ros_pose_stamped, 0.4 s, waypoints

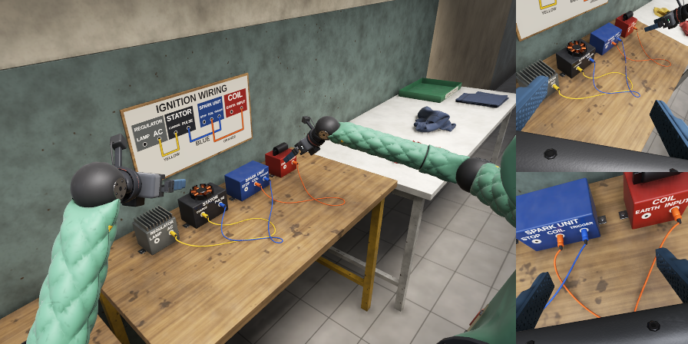R 1019 -390 197, 70 12 -71, 17 -99 0, 110. L 758 268 436, 60 -66 -46, -75 -66 -4, 110. Camera 35 482 830, 72 -50 -47, -59 -80 -6
right_pose: {position: {x: 1.0189, y: -0.3900, z: 0.1970}, orientation: {x: -0.921, y: -0.080, z: -0.380, w: 0.031}}
right_gripper: {position: 0.1100}
left_pose: {position: {x: 0.7581, y: 0.2677, z: 0.4365}, orientation: {x: 0.773, y: -0.362, z: 0.480, w: 0.202}}
left_gripper: {position: 0.1100}

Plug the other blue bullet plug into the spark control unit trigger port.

right_pose: {position: {x: 1.0165, y: -0.3912, z: 0.1999}, orientation: {x: -0.921, y: -0.080, z: -0.380, w: 0.031}}
left_pose: {position: {x: 0.7583, y: 0.2681, z: 0.4363}, orientation: {x: 0.773, y: -0.362, z: 0.480, w: 0.202}}
